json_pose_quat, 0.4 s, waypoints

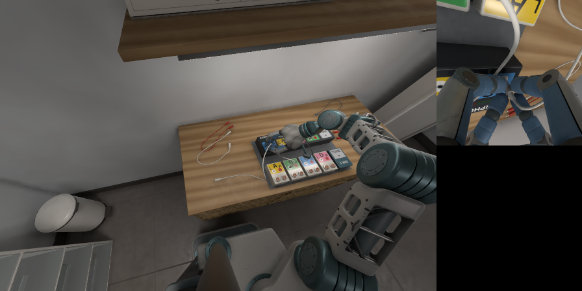R 273 523 87, -52 21 -83, -72 41 56, 14, tips 0 -17 156, 16 0 156, 0 15 156, -15 0 156. Base. Head 78 60. Camera -46 229 697, 10 49 -87, 98 -21 0
{"arm": {"position": [0.273, 0.523, 0.087], "rotation": [0.177, 0.490, -0.821, -0.233], "gripper": 0.014, "thumb": [0.000, -0.017, 0.156], "index": [0.016, 0.000, 0.156], "middle": [0.000, 0.015, 0.156], "ring": [-0.015, 0.000, 0.156]}, "base": [0.000, 0.000, 0.000], "head": [1.363, 1.048]}

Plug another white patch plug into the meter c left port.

{"arm": {"position": [0.273, 0.523, 0.088], "gripper": 0.029, "thumb": [0.000, -0.024, 0.158], "index": [0.024, 0.000, 0.157], "middle": [0.000, 0.025, 0.157], "ring": [-0.024, 0.000, 0.157]}}
